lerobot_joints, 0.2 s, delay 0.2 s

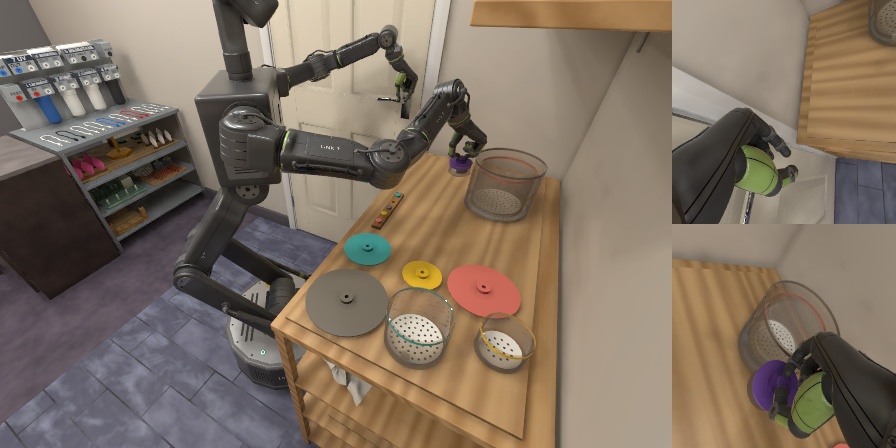R joints 78 12 -61 66 45 -84 44, 645 -51 192, -7 1 -100, 100 2 -7, 7, tips 18 31 107, 18 61 108, 6 45 62, -10 42 56, -22 42 51. L joints 87 56 -66 82 74 -87 23, 564 362 259, -17 0 -99, -99 0 17, 3, tips 15 -33 124, 16 -60 126, 7 -43 74, -10 -40 66, -21 -39 60. Torso joints 406. Base. Camera 190 -873 635, 6 78 -62, 100 -10 -3
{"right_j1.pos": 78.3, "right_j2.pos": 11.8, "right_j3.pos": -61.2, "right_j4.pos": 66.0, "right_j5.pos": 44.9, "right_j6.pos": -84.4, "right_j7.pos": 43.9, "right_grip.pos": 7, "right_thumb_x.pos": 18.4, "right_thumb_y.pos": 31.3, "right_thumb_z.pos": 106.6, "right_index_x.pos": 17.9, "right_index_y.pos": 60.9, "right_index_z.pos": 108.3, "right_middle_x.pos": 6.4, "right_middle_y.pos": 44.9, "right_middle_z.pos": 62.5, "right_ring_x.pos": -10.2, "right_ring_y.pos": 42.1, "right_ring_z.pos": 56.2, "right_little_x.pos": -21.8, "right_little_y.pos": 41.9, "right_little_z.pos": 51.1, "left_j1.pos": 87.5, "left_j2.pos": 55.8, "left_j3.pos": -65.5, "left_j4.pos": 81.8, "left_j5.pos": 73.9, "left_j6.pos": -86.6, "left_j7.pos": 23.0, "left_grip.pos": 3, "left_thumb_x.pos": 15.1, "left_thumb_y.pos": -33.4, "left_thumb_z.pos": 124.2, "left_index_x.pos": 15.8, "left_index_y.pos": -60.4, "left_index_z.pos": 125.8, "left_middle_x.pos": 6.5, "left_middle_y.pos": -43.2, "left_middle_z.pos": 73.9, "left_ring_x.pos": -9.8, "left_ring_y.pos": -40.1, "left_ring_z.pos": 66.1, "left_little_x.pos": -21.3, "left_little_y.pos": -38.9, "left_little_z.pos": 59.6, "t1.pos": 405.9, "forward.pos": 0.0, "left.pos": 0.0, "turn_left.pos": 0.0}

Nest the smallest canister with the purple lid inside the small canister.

{"right_j1.pos": 75.7, "right_j2.pos": 25.4, "right_j3.pos": -58.9, "right_j4.pos": 77.2, "right_j5.pos": 48.6, "right_j6.pos": -86.5, "right_j7.pos": 42.4, "right_grip.pos": 0, "right_thumb_x.pos": 17.6, "right_thumb_y.pos": 39.2, "right_thumb_z.pos": 101.7, "right_index_x.pos": 20.0, "right_index_y.pos": 50.9, "right_index_z.pos": 102.7, "right_middle_x.pos": 6.5, "right_middle_y.pos": 44.4, "right_middle_z.pos": 62.7, "right_ring_x.pos": -10.2, "right_ring_y.pos": 42.6, "right_ring_z.pos": 55.7, "right_little_x.pos": -21.1, "right_little_y.pos": 41.0, "right_little_z.pos": 51.8, "left_j1.pos": 87.4, "left_j2.pos": 55.9, "left_j3.pos": -65.5, "left_j4.pos": 81.7, "left_j5.pos": 73.9, "left_j6.pos": -86.5, "left_j7.pos": 22.9, "left_grip.pos": 4, "left_thumb_x.pos": 15.0, "left_thumb_y.pos": -32.8, "left_thumb_z.pos": 124.2, "left_index_x.pos": 15.7, "left_index_y.pos": -60.4, "left_index_z.pos": 125.8, "left_middle_x.pos": 5.7, "left_middle_y.pos": -43.4, "left_middle_z.pos": 73.6, "left_ring_x.pos": -9.8, "left_ring_y.pos": -40.3, "left_ring_z.pos": 66.0, "left_little_x.pos": -21.1, "left_little_y.pos": -38.9, "left_little_z.pos": 59.7, "t1.pos": 406.2, "forward.pos": 0.0, "left.pos": 0.0, "turn_left.pos": 0.0}
